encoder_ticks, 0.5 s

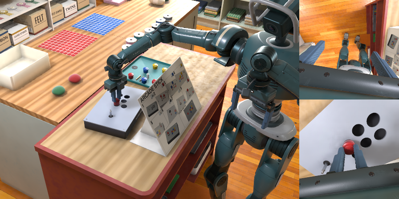R joints 69 75 -84 74 -92 75 -100, 431 -553 95, 0 -1 -100, -99 -15 0, 22. L joints 111 38 -75 103 -66 113 -108, 390 149 426, 0 0 -100, 0 -100 0, 110. Torso joints 500. Base. Camera 1182 581 1114, -52 -61 -60, -77 64 2
2836,2904,1090,2891,1004,2901,915,22,3309,2479,1199,3219,1297,3328,822,110,500,0,0,2048

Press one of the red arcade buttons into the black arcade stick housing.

2865,2888,1001,2870,1030,2844,910,13,3313,2476,1200,3212,1300,3333,821,110,496,0,0,2048
